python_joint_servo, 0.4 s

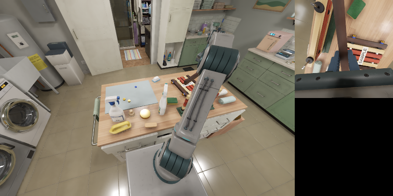R joints 43 34 3 65 -1 81 24, 508 -390 319, 0 1 -100, 90 43 0, 19. Torso joints 596. Base. Head -14 48. Camera 0 131 725, 65 -16 -74, -24 -97 0
arm.servo_j([0.746, 0.595, 0.050, 1.134, -0.026, 1.421, 0.422])
arm.gripper.move(0.019)
torso.move(0.596)
base.move(0.000, 0.000, 0.000)
head.move(-0.245, 0.838)

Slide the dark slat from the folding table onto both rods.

arm.servo_j([0.830, 0.504, -0.034, 1.273, 0.021, 1.367, 0.557])
arm.gripper.move(0.009)
